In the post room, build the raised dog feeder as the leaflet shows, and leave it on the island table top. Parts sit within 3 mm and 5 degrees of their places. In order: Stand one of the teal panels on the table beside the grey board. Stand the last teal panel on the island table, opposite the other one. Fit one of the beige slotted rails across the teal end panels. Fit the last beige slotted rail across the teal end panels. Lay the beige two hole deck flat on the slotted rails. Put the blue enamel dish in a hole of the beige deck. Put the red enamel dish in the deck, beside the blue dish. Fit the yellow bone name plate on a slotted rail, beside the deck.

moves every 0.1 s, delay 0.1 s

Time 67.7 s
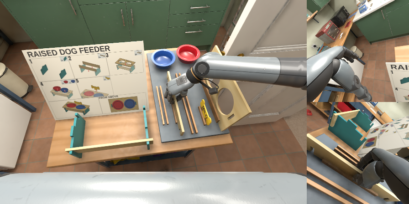C560 R524644337501600501401501486002t517538622i524556624m506557624r487538560e609557292 L375573338501600500571500429096t517513622i529394623m506393625r482393621e389504230 E500560

hold
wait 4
R501492500
R500483500
R500475500500503499500e505483497
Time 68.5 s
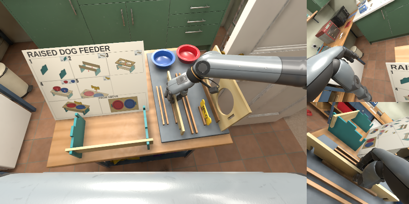C560 R524642337501600501401501486002t517538622i524557624m506557625r487537559e609556291 L375573338501600500571500429096t517513622i529394623m506393625r482393621e389504230 E500560

R500470500500507499500e506481495
R496463500500511500500e509477492
R493457501500515500500
R488455501499518500500
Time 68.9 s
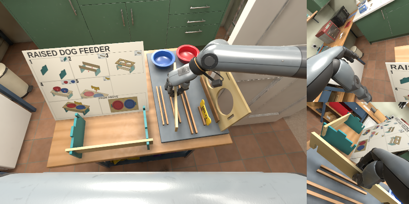C560 R523628337501600501400501498002t518538622i524557624m506556624r487537559e612548289 L375574338501600500571500429096t517513622i529394623m506393625r482393621e389504230 E500560

R483456502499518500500
R478459503500518500500
R473462504500519500500
R467466505500519500500
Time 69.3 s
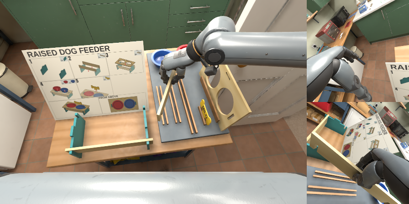C560 R515609338502600501403501525002t518538622i524557624m506556624r487537559e613540288 L375573338501600500571500429096t517513622i529394623m506393625r482393621e389504230 E500560

R463470505500519501500
R460475504500519501500
R459480501500519500500
R459486497500519500500e471500526
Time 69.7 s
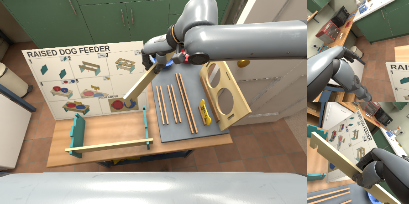C560 R499597340501600500414501551002t518538622i524557624m506556624r487537559e606538295 L375573338501600500571500429096t517513622i529394623m506393625r482393621e389504230 E500560

R461491493500519500500
R462497488500519500500
R463503484500519501500
R465510480500519501500
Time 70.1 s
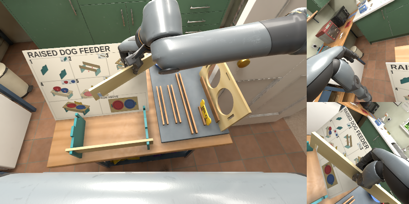C560 R482594336501600500432501573002t518538622i524557624m506556624r487537559e592540306 L375574338501600500571500429096t517513622i529394623m506393625r482393621e389504230 E500560

R467515476500519500500
R469520474500519500500
R470525474501518500500e450514512
R473531476500518500500
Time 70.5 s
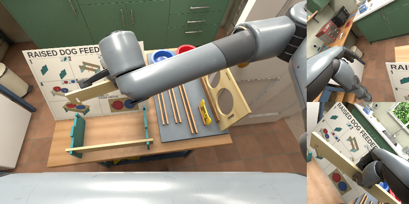C560 R468602325501600500455501589002t518538622i524558624m506556624r487537559e573546314 L375574338501600500571500429096t517513622i529394623m506393625r482393621e389504230 E500560

R478534480500518500500
R484536485500517500500
R490535490500515500500
R495528495500510500500e482514497
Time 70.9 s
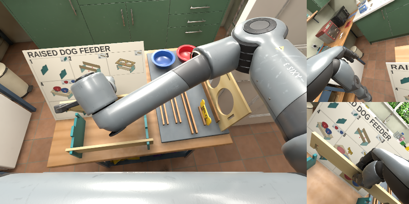C560 R459617318501600500479500598002t518538622i524558624m506556624r487537559e554555316 L375574338501600500571500429096t517513622i529394623m506393625r482393621e389504230 E500560

R498518498500506500500
R500509499500503500500
hold
hold
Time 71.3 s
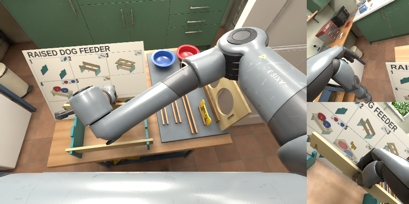C560 R458624317501600500488500599002t518538622i524558624m506556624r487537559e549559315 L375574338501600500571500429096t517513622i529394623m506393625r482393621e389504230 E500560

hold
R500500500501499500500
R500502500502497501500
R499504499503495501500
R500504499504495501500
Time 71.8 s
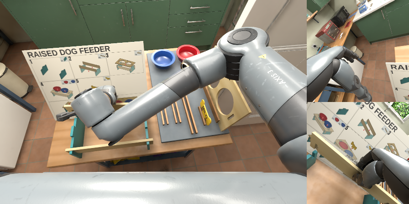C560 R458624317500600502485498599002t518538622i524558624m506556624r487537559e549559315 L375574338501600500571500429096t517513622i529394623m506393625r482393621e389504230 E500560

R500504499504495501500
R500504499503495501500
R500505499502496501500
R500505500
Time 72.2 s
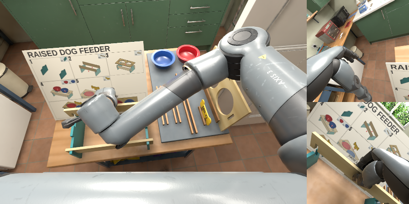C560 R458626316499600507477493597002t518538622i524558624m506556624r487537559e550559315 L375574338501600500571500429096t517513622i529394623m506393625r482393621e389504230 E500560

R499504500
R500504500
R500504500
R500504500
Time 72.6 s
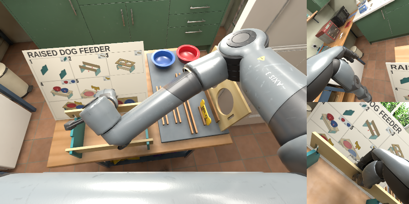C560 R458628317498600507477492597002t518538622i524558624m506556624r487537559e550560315 L375574338501600500571500429096t517513622i529394623m506393625r482393621e389504230 E500560

R500504500
R500504500
R500504500
R500504500
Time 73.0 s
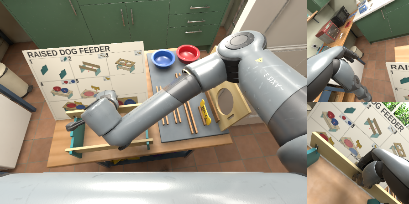C560 R458630317498600507477492597002t518538622i524558624m506556624r487537559e550561314 L375574338501600500571500429096t517513622i529394623m506393625r482393621e389504230 E500560

R500504500
R500505500
hold
hold
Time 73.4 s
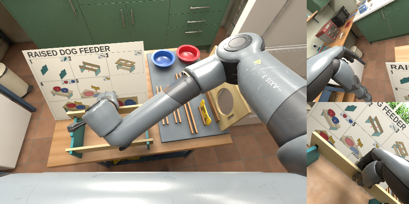C560 R458632317498600508477492597002t518538622i524558624m506556624r487537559e549563314 L375574338501600500571500429096t517513622i529394623m506393625r482393621e389504230 E500560

R500500499
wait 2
R501500500
R501501499
hold
R500501499
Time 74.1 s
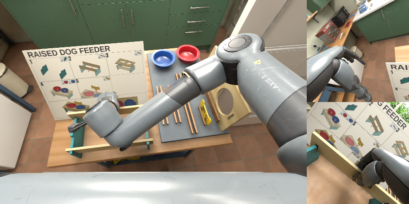C560 R458633316498600507477492597002t518538622i524558624m506556624r487537559e550563314 L375574338501600500571500429096t517513622i529394623m506393625r482393621e389504230 E500560

R500502500
R500503500e498499500
R500503500e497498500
R500502500
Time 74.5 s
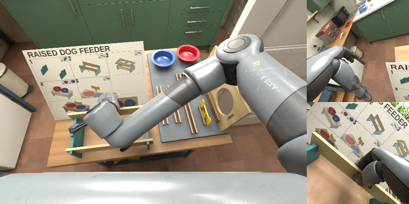C560 R458634316498600507477492597002t518538622i524558624m506556624r487537559e549563314 L375574338501600500571500429096t517513622i529394623m506393625r482393621e389504230 E500560

R500503500
R500505500
R500506499
R500506500
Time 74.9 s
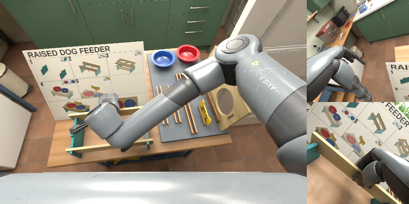C560 R458636316498600507477492597002t518538622i524558624m506556624r487537559e549564314 L375574338501600500571500429096t517513622i529394623m506393625r482393621e389504230 E500560

R500505500
R500505500
R500505500
R501504500
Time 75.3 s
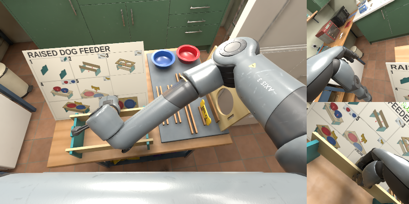C560 R458638316498600508477492597002t518538622i524558624m506556624r487537559e548565313 L375574338501600500571500429096t517513622i529394623m506393625r482393621e389504230 E500560

R501503500
R500503500500501500500
R500503500
hold
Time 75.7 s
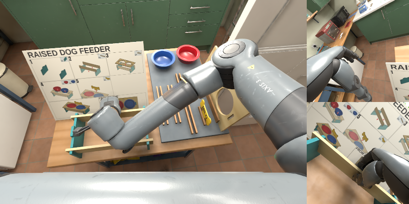C560 R458640316498600508477492597002t518538622i524558624m506556624r487537559e548566313 L375574338501600500571500429096t517513622i529394623m506393625r482393621e389504230 E500560

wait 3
R501501500
R502501500
hold
hold
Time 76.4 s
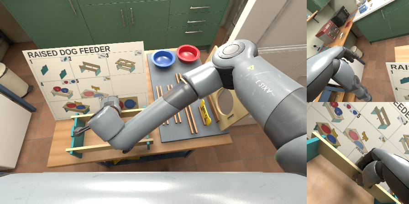C560 R458640316498600508477492597002t518539622i524558624m506556624r487537559e549566313 L375574338501600500571500429096t517513622i529394623m506393625r482393621e389504230 E500560

Rt505532483i499482492m500482490
Rt501512496i499494498m500494497
Rt500499500i500501500m500501500
Rt500499500i500501500m500501500
Rt500498500i500501500m500501500
Rt500498500i500502500m500502500
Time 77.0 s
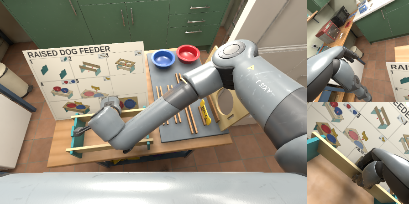C560 R458640316498600508477492597006t518536623i525560625m506558625r487537559e549566313 L375574338501600500571500429096t517513622i529394623m506393625r482393621e389504230 E500560

Rt500494500i500505500m500506500r500500501
Rt499491500i501508499m500508499r500501504
Rt499493501i500505500m500506500r500501504
R500500500i500502500r500502504
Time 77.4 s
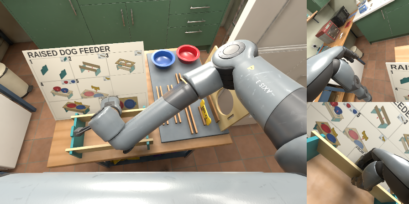C560 R458640316498600507477492597019t518529623i525566624m506565624r487538562e549566313 L375574338501600500571500429096t517513622i529394623m506393625r482393621e389504230 E500560

Rr500502504
hold
hold
R500491500t500495500i500505500m500505500
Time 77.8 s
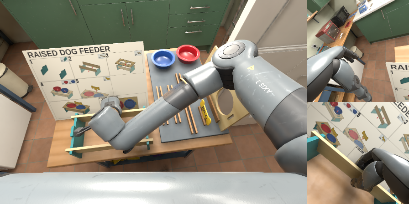C560 R458640316498600508477492597023t517527624i525567625m506566625r487540566e549566313 L375574338501600500571500429096t517513622i529394623m506393625r482393621e389504230 E500560

R500481500t500489500i501510500m500511500e502490503
R500469500t500485500i501515500m500515500e504482505
R500458500i501511500e505480505
R501450500e508477505
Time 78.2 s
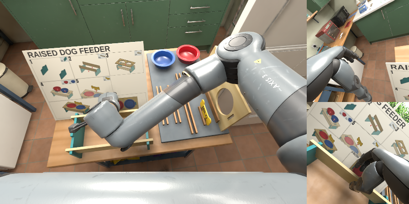C560 R458630316498600507477492597047t517515624i526579625m506579625r487540566e550562314 L375574338501600500571500429096t517513622i529394623m506393625r482393621e389504230 E500560

R503446501e510475505
R504444503499499500500e512474504
R506444504e512477502
R508445504499500501500e514477501
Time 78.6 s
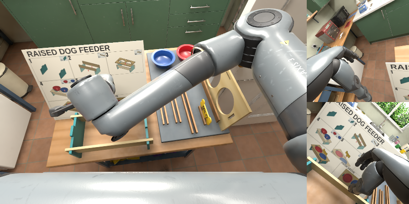C560 R460606317497600507477493597054t517511624i527582625m506582625r487540566e554551316 L375573338501600500571500429096t517513622i529394623m506393625r482393621e389504230 E500560

R511446505499501502500e517478500
R514447507499500502500e521481499
R516447509499500503500e523480497
R520449511499500503500
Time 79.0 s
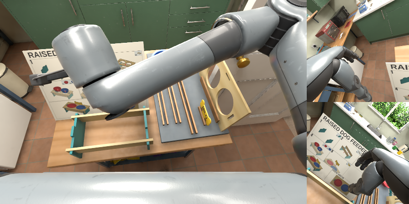C560 R465583320494600505477494597054t517511624i527582625m506582625r487540566e561543316 L375574338501600500571500429096t517513622i529394623m506393625r482393621e389504230 E500560

R524451513499500504500
R529455515498500505500
R533458516498501506500
R537462519498501506500
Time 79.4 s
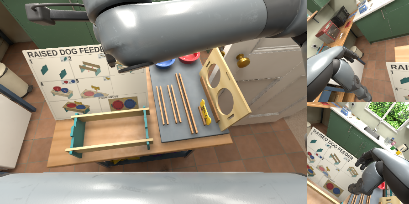C560 R476562325487599503478494597054t517511624i527582625m506582625r487540566e575537313 L375574338501600500571500429096t517513622i529394623m506393625r482393621e389504230 E500560

R540466521498500507500
R544472522498500508500e546502475
R547478523498501508500
R549484522498501508500
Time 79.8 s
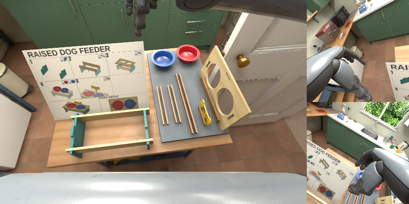C560 R493548334476597500479495598054t517511624i527582625m506582625r487540566e594537305 L375574338501600500571500429096t517513622i529394623m506393625r482393621e389504230 E500560

R551491521497500509500
R552499520497500509500
R553506518498501509500
R553513515498501509500
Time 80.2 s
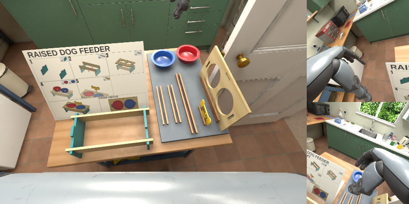C560 R515545343463593496480496598054t517511624i527582625m506582625r487540566e612542289 L375574338501600500571500429096t517513622i529394623m506393625r482393621e389504230 E500560

R552519512497500509500
R549525510497500509500e522499449
R546531508498501508500
R545535506498501507500
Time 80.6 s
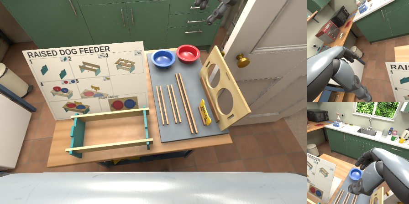C560 R537554349450587493481497598054t517511624i527582625m506582625r487540566e624544267 L375574338501600500571500429096t517513622i529394623m506393625r482393621e389504230 E500560

R543538504498500507500
R541540503498500507500
R539542501498500506500
R538544500498500506500
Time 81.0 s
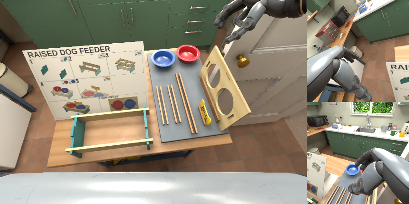C560 R555570350441581492482497598054t517511624i527582625m506582625r487540566e628544251 L375574338501600500571500429096t517513622i529394623m506393625r482393621e389504230 E500560

R537545499498500506500
R536546499498500506500
R534546499498501507500
R533547498497501508500
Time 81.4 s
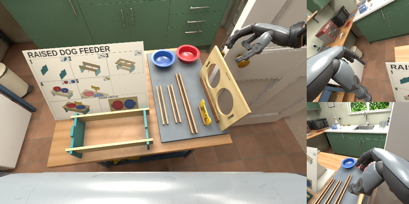C560 R571590350434574490482498598054t517511624i527582625m506582625r487540566e629558244 L375574338501600500571500429096t517513622i529394623m506393625r482393621e389504230 E500560

R533547498497500510500e493532496
R532547498497500513500e490535500
R529548498497501515500
R522545498497501516500
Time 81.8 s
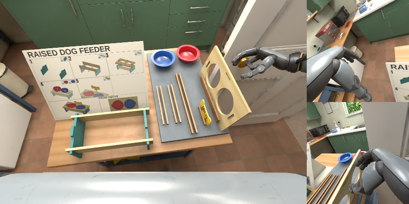C560 R584610349422561487483499599054t517511624i527582625m506582625r487540566e625573242 L375574338501600500571500429096t517513622i529394623m506393625r482393621e389504230 E500560

R515540497497500518500
R507532497497500519500
R501525497496501518500
R495519497496501518500
